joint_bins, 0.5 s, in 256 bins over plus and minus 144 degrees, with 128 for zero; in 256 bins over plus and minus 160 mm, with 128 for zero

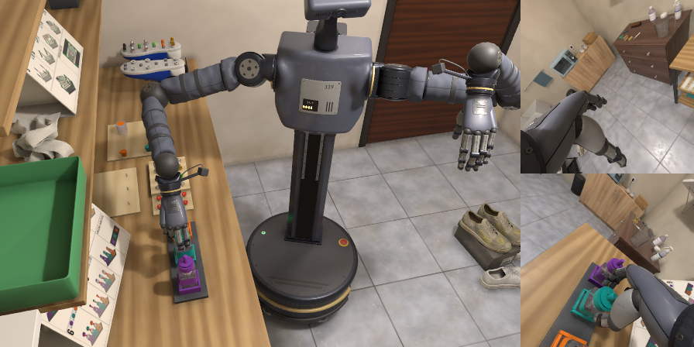R joints 34 73 -45 105 68 -48 8, 518 -362 122, -1 -1 -100, 93 36 -1, 56, tips 15 11 124, 24 81 126, 6 82 125, -10 41 60, -22 39 55. L joints 113 79 -68 118 91 -98 39, 421 354 471, 0 0 -100, -100 0 0, 96, tips 15 12 123, 21 -106 124, 4 -106 125, -13 -107 122, -28 -104 102. Torso joints 740. Base. Camera 1352 -10 1184, -73 -10 -68, -15 99 1

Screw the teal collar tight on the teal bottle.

135 119 129 110 156 108 69 143 128 128 128 128 128 128 128 128 128 128 127 132 127 129 131 128 128 128 128 128 128 128 255 128 128 128 128 128 128 128 128 128 128 128 128 128 128 128 128 128 128 128
